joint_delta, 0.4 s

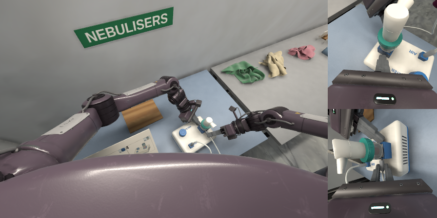R joints 73 80 -120 105 -30 33 90, 311 -243 893, -5 75 -66, 35 -60 -72, 12. L joints 55 -1 -80 56 -63 9 15, 381 -192 886, -37 -60 -71, -85 53 -1, 0. Torso joints 833. Base. Camera 118 -2 1526, 48 -1 -88, -2 -100 0

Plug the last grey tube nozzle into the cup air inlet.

R502502503497500504499488 L496492493488504498496501 B500500500
